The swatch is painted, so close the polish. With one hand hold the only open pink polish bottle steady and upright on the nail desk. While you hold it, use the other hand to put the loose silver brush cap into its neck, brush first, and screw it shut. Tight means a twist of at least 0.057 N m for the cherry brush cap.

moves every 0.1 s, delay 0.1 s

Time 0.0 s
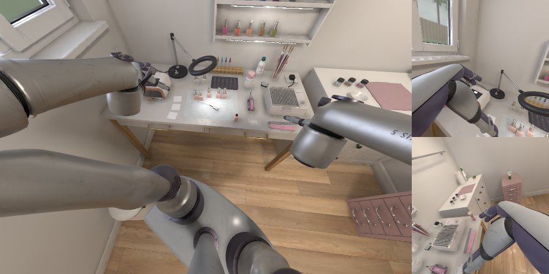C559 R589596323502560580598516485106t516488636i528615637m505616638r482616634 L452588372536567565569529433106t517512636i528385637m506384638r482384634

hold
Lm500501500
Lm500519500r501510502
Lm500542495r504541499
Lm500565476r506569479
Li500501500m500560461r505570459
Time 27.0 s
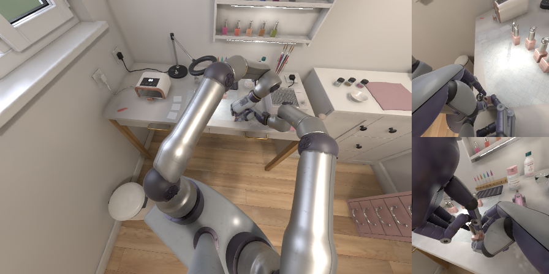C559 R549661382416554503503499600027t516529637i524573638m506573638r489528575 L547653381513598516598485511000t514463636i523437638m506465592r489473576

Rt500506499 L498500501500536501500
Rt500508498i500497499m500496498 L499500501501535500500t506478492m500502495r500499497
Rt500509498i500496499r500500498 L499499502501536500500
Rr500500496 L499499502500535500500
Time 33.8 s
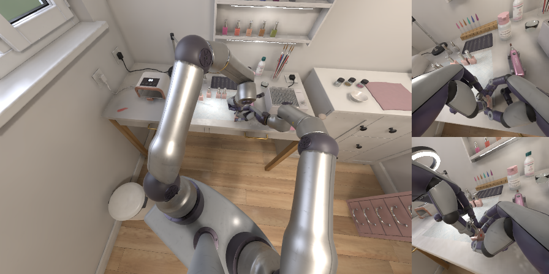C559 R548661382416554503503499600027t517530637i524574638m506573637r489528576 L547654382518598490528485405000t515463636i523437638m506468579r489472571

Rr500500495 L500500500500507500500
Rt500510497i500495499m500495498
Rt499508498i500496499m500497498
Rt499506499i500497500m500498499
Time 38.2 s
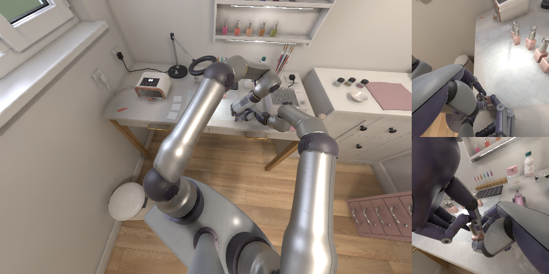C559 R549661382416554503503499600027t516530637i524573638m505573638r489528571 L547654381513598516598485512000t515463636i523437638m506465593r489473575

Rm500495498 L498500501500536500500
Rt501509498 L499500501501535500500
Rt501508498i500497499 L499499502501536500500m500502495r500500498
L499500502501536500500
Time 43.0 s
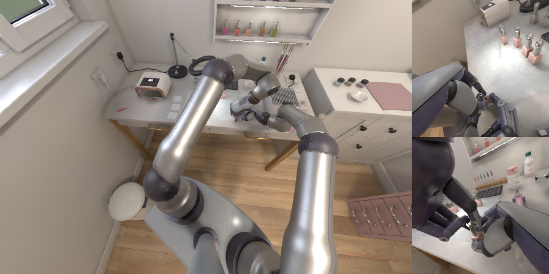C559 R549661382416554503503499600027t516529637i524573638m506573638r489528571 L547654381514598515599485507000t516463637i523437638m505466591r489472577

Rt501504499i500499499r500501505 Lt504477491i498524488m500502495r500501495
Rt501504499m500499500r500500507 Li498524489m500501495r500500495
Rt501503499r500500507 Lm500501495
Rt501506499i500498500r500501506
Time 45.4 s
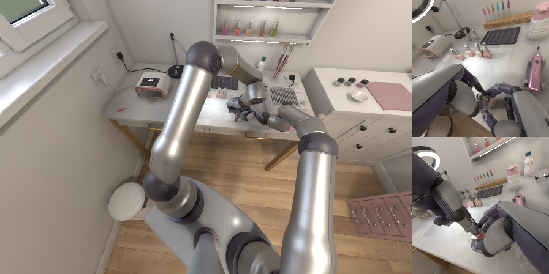C559 R549661382416554503503499600027t517529637i524573638m505572638r489528571 L547654381520598498565485425000t518464637i523437638m506468579r489472570

Rt500509498i500497499 Lt502481493i498520491
Rt500507498m500498499 L500500500500501500500t502478492i498522490
Rt499506499i500498500m500499500r500500502 Lt502476491i498524488
Rr500500504 Li498524489
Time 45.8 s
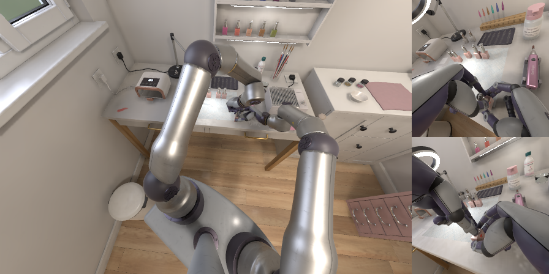C559 R549661382416554503503499600028t517529637i524573638m506572638r489528572 L547654381520598498563485423000t517463637i523439638m506468579r489472570

Rt499508498m500498499r500500505 Li498523489
Rt499507498m500499499
Rt499506499i500499500
Rt499505499r500501503
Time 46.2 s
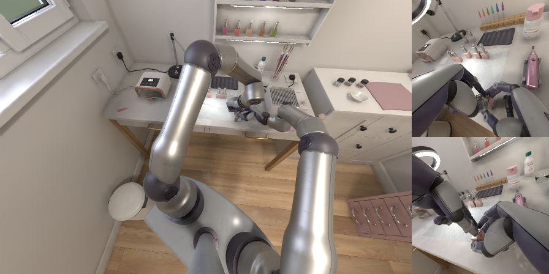C559 R548661382416554503503499600028t517529637i524573638m505573637r489528576 L547654381520598498563485423000t517463637i523439638m506468579r489472570

Rt500507499i500497500m500498500
Ri500497499r500500501
Ri500498499m500499500 L500501500500503499500
Rt499506499i500499499 L500501500500507500500
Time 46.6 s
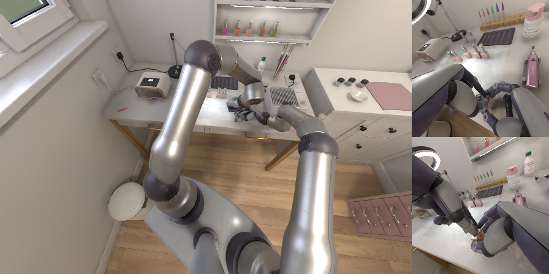C559 R549661382416554503503499600028t517528637i524573638m505572637r489529577 L547654381521598498561485422000t516463637i523439638m506468579r489472570

Rt499505499r500500502 L500501501499510500500
Rm500501500r500501503 L500501501499512500500
Rm500499500r500501503 L500500501500513500500
Rt499507499i500498500 L500500501500513500500
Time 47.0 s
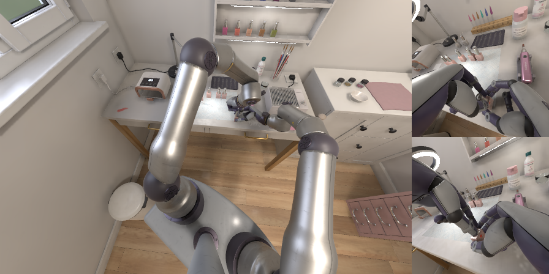C559 R549661382416554503503499600029t517528637i524574638m505573637r489529580 L547654382520598494547485413000t517464637i523439638m505468579r489472570

Rt499508498i500497500r500500499 L500501501500511500500
Rr500499497 L500501500500508500500
Rt499506498i500498499 L500500500500505500500
Rt499505499m500499500r500500499
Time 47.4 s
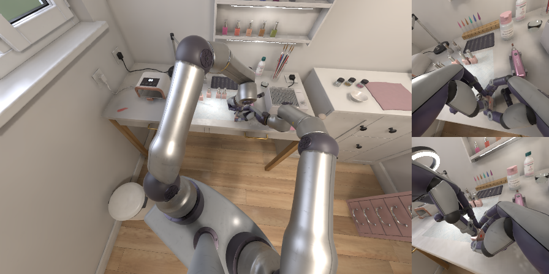C559 R548661382416554503503499600028t517529637i524574638m506573638r489529578 L547654382518598492536485408000t518464637i523439638m506468579r489472570

Rt499504499r500500502 L500501500
Rt499507498i500496499m500499499 Lt500476491i498522490
Rt499512497i500495499m500497498r500500499
Rt499513497i500494499m500496498r500499495
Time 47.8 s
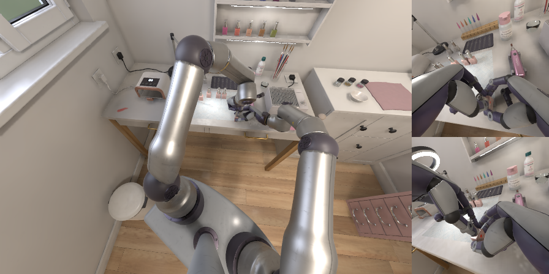C559 R548661382416554503503499600028t517529637i525574638m506572637r489529579 L547654382519598492536485408000t518464637i523439638m505468579r489472570

Rt499515496i499493499m500495498
Rt500517495i499492498m500494498r500499495
Rt499516496r500500496
Rt499515496m500495498r500500496
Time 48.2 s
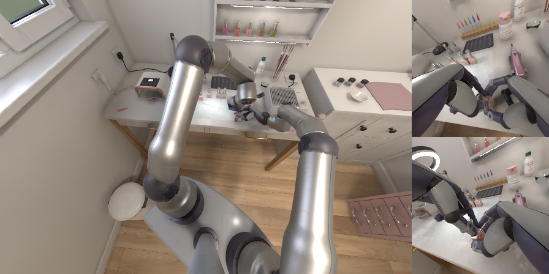C559 R548661382416554503503499600027t517530637i524574638m506572637r489528573 L547654382519598492536485408000t518464637i523439638m506468579r489472570

Rt499514497i500493499m500495499 L500501500500503500500
L500501500500508500500
Rt499513497i500494499m500496499 L500501501500512500500
Rt499511497i500495499m500497499 L500501501500515500500
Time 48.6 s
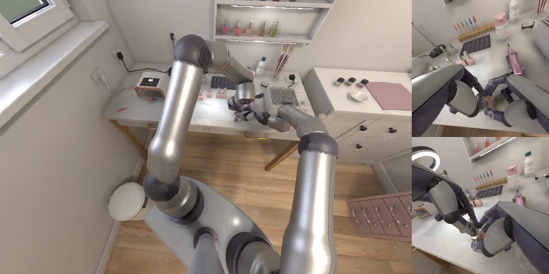C559 R548661382416554503504499600027t517530637i524574638m506572638r489528571 L547654382518598490526485405000t518464637i523439638m506468579r489472570

Rt498508498i500496499m500498499 L500500501500516500500
Rt498506498i500497499m500499499r500501501 L500501501500516500500
Rt498505499i500498500r500501503 L500501501500517500500t498476491
Rm500499500r500501505 L500500501500517500500
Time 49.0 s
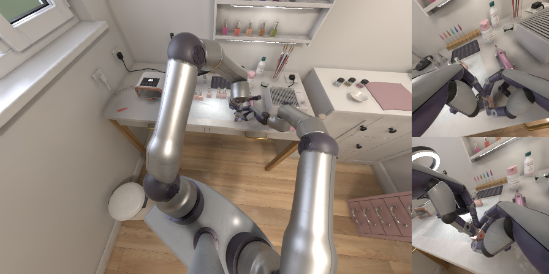C559 R548661382416554503504499600028t517529637i525574638m506573637r489528571 L547654382515598486502486401000t519464637i523440638m505468579r489472570

Rt499508498i500496499r500500505 L500501501500514500500
Ri500494499m500498500r500500502 L500501501500510500500t501476491i499518491
Rt499505499i500494499 L499501502500506500500t505482493i499511494
hold
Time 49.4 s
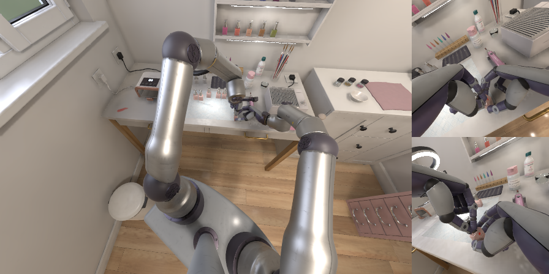C559 R548661382416554503503499600028t517531637i525578639m505574638r489529575 L547654382512598484486485402000t514457635i522450633m506468579r489472570

hold
Rt498504499
Rm500497499
Rt498503499r500500501
